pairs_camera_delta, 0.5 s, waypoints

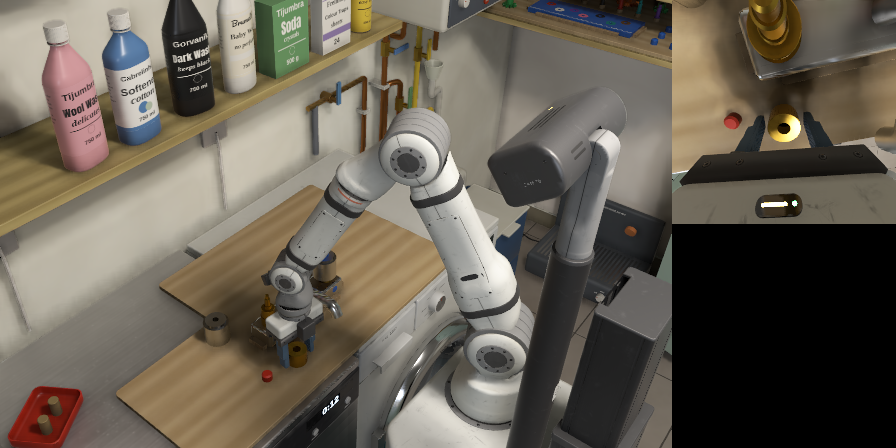R -80 264 1492, 1 79 61, 74 -42 53, 55. Base. Camera 1147, 0 -80 -61

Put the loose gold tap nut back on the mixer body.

position x=+0 y=+2 z=+1 grip=-40 | base forward=+0 left=+0 turn_left=+0.0
